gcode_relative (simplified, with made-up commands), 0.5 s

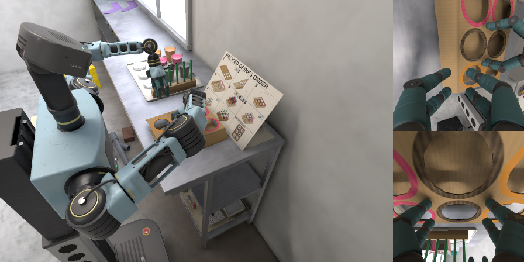R 450 243 963, -4 49 -87, -100 -9 0, 84, tips 18 -50 131, 19 50 131, -19 50 131, -19 -50 131. L 388 373 1034, 4 -42 -91, 8 -90 42, 23, tips 19 20 131, 19 -19 131, -19 -20 131, -19 20 131. Base. Camera 177 -540 1698, 28 66 -70, 92 -38 1

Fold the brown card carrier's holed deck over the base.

T1 G91 G1 X0.0 Y0.0 Z0.0 A0.0 B0.0 C0.0 S83.9
T1 M100 (index) 0.0 0.0 -1.1
T2 G91 G1 X18.1 Y-18.1 Z-63.1 A3.5 B0.2 C-0.1 S87.6
T2 M100 (thumb) 0.0 32.0 -0.2
T2 M100 (index) 0.0 -32.4 0.1
T2 M100 (middle) 0.0 -32.1 0.4
T2 M100 (ring) 0.0 31.7 -0.2
